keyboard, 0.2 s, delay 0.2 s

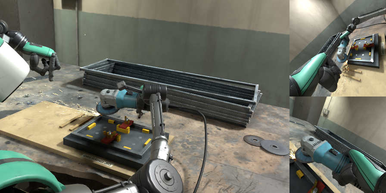R 8 402 947, -18 89 42, 9 -41 91, 19, tips 18 30 121, 19 70 123, 4 58 121, -12 64 120, -27 69 109. L -306 295 912, 23 97 7, -92 24 -31, 0, tips 21 -44 80, 18 -45 124, 6 -44 74, -10 -40 66, -23 -38 60. Base. Camera 500, 2 35 94, 100 -7 0

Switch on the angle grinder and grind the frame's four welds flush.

R> w2 x15 thumb -1 -1 1 little 1 -1 0
